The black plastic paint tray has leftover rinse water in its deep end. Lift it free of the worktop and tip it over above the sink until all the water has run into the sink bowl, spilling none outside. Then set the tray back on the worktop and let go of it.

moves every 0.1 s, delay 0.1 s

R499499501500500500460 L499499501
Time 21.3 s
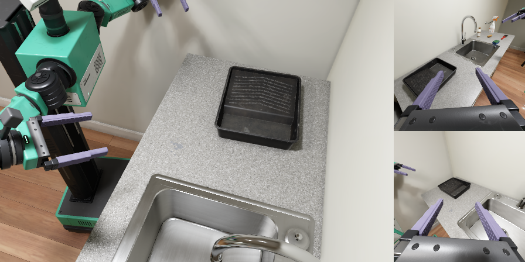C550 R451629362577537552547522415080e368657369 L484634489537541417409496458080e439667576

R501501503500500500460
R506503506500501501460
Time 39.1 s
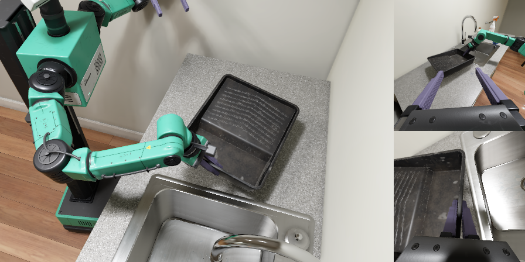C550 R524701390555584506455536418010e424666371 L484634490537541417409496458080e439667576

R542502549496489497500
R541503548497490496500
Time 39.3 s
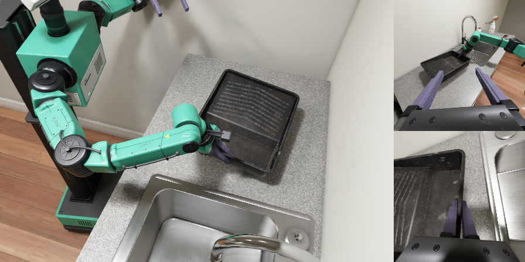C550 R530701398555583508461534414010e429666374 L484634490537541417410496458080e439667576

R538504544497491496500
R533505537497493496500
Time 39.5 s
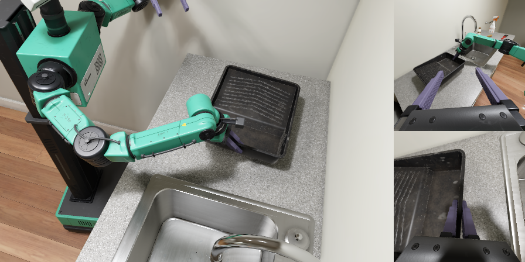C550 R542703411556583509470530410010e442666386 L484634490537541417410496458080e439667576

R524508527498495497500
R515511517499497497500
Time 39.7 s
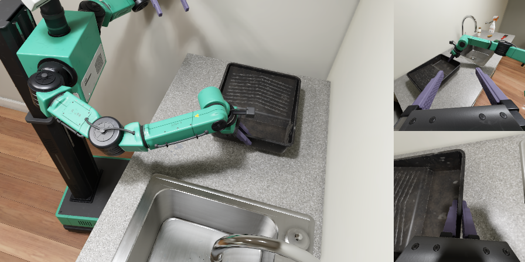C550 R549704418557582509475528407010e447666393 L484634490537541417409496458080e439667576

R509513510500499497500
R505513505500500498500
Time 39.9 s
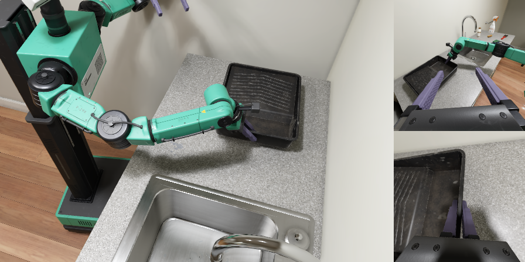C550 R552707422558581509477527406010e448667396 L484634490537541417409496458080e439667576

R502509502
R500506501
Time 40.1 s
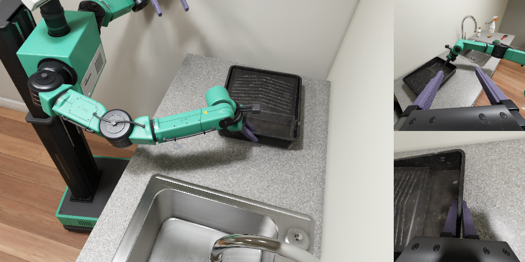C550 R553710423559580508477526406010e449667397 L484634490537541417409496458080e439667576

R499504500
hold
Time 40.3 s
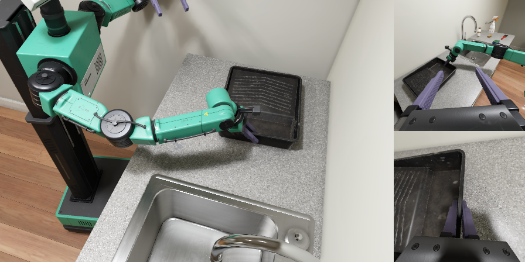C550 R554711423559580509477528407010e449668397 L484634490537541417409496458080e439667576

hold
R498499499498499501539
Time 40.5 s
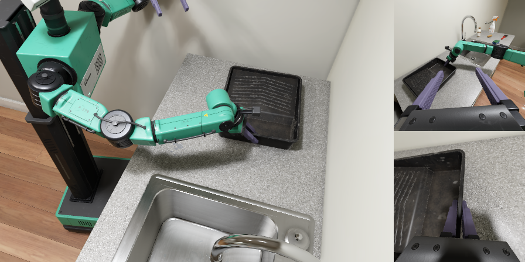C550 R553711423559580509477528407010e449668397 L484634490537541417409496458080e439667576

hold
R499500500499500500500
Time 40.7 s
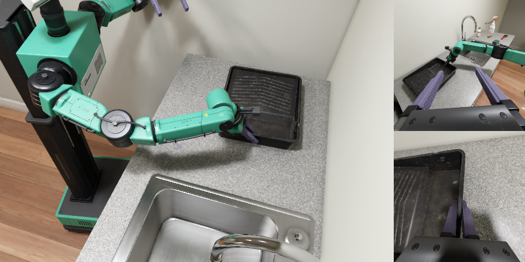C550 R553711423558581509478526406021e449668397 L484634490537541417409496458080e439667576

hold
R498498500
